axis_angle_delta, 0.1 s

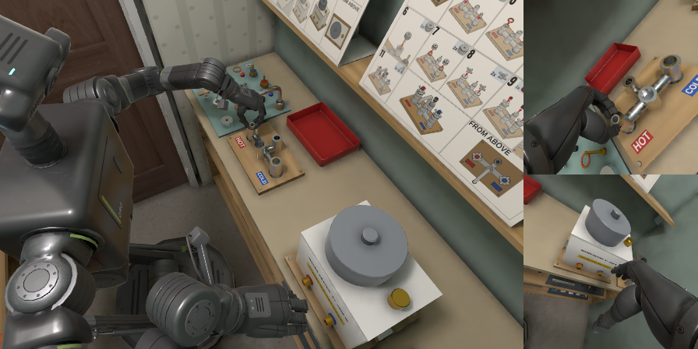R 361 -293 237, 0 0 -100, 100 0 0, 96, tips 15 -12 123, 21 106 124, 4 106 125, -13 107 122, -28 104 102. L 423 317 93, 0 0 -100, -100 -1 0, 18, tips 15 -29 124, 24 -62 125, 6 -60 125, -10 -43 56, -22 -42 51. Base. Camera 347 -406 834, 8 56 -82, 99 -17 -2

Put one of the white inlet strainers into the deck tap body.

right position: 0.0 0.0 0.0; thumb: 0.0 0.0 0.0
left position: 0.0 0.0 0.0; gripper: 2.3; thumb: 0.0 0.2 0.0; index: 0.0 -0.2 0.0; middle: 0.0 -0.4 0.1; ring: 0.0 0.0 0.1; little: 0.0 0.0 0.0
base: 0.0 0.0 0.0
